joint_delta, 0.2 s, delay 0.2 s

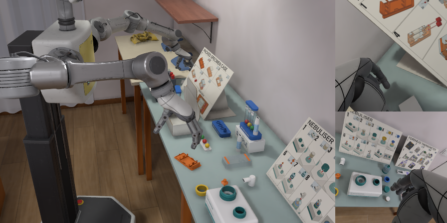R joints 66 111 -62 130 85 -65 58, 496 -478 384, -17 5 -98, 95 -26 -17, 104, tips 9 -10 133, 25 112 135, 6 113 135, -11 113 131. L joints 39 81 -66 49 141 -40 -57, 541 776 84, 0 0 -100, -99 14 0, 30, tips 14 -19 122, 16 -82 123, 7 -47 81, -11 -44 71. Torso joints 793. Base. Camera 500 -1386 965, -3 88 -48, 100 3 0

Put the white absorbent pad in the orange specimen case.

Rt500500500i500500500m500500500r500500500 L496493503496499504496500t500500500i500501500m499500500r500500500 B500500500
